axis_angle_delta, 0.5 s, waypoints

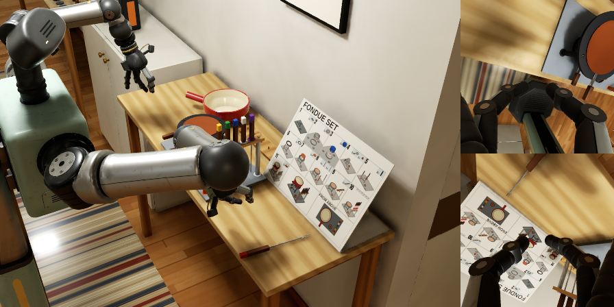R 509 -230 150, 65 -2 -76, -53 70 -47, 20, tips 0 -20 145, 23 101 131, 0 18 147, -23 103 129. L 488 425 201, 24 -24 -94, 25 -92 30, 21, tips 0 20 145, 23 -103 129, 0 -19 147, -23 -102 129. Base. Camera -68 -1207 1135, 39 71 -59, 87 -49 -1

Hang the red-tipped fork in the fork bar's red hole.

right position: -0.4 -6.7 -7.4; rotation: 0.62 0.07 -0.78 49.6; gripper: 2.1; thumb: 0.0 0.0 0.0; index: 0.0 0.2 -0.2; middle: 0.0 0.0 0.0; ring: 0.0 -0.1 0.0
left position: 0.0 0.0 0.0; gripper: 2.1; thumb: 0.0 0.0 0.0; index: 0.0 0.0 0.0; middle: 0.0 0.1 0.0; ring: 0.0 0.0 0.0
base: 0.0 0.0 0.0
